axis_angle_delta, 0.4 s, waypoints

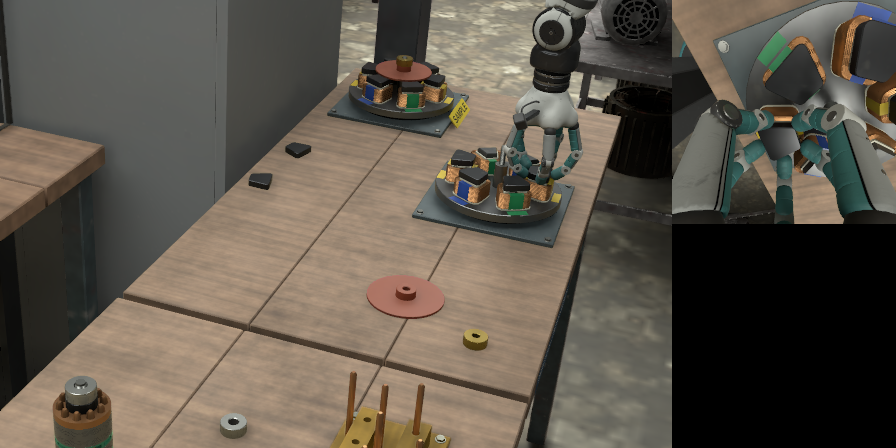R 384 -57 940, -2 0 -100, 31 -95 -1, 41, tips 0 -30 145, 26 -8 145, 15 22 144, -16 24 145, -28 -9 145. Base. Camera 219 1644 1707, 26 -84 -47, -94 -32 6

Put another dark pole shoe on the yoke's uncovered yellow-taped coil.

position: 0.0 0.0 3.0; gripper: 5.0; thumb: 0.0 -0.4 0.0; index: 0.5 -0.2 0.0; middle: 0.2 0.3 0.0; ring: -0.4 0.4 0.0; little: -0.3 -0.1 0.0
base: 0.0 0.0 0.0
